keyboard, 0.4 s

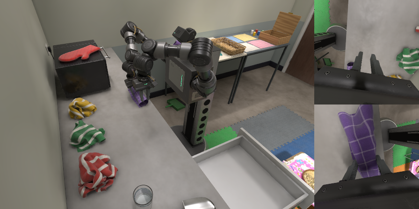R -150 783 1125, 17 98 8, 89 -19 42, 52. L -65 610 813, 0 100 0, -90 0 -43, 24. Camera 1739, 0 63 78, 100 0 0

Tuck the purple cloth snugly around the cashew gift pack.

R> d3 r2 w2 i4 l9 x3
